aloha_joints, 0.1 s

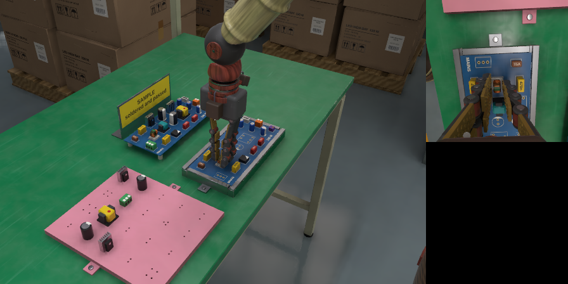R joints -8 34 27 80 0 38 -92, 661 94 54, 0 0 -100, 98 18 0, 18. Torso joints 246. Camera 169 679 659, 53 -60 -60, -74 -67 1
[-0.145, 0.598, 0.470, 1.403, 0.005, 0.664, -1.605, 0.14, 0.246]

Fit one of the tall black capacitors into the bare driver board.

[-0.146, 0.594, 0.468, 1.404, 0.005, 0.669, -1.605, 0.20, 0.246]
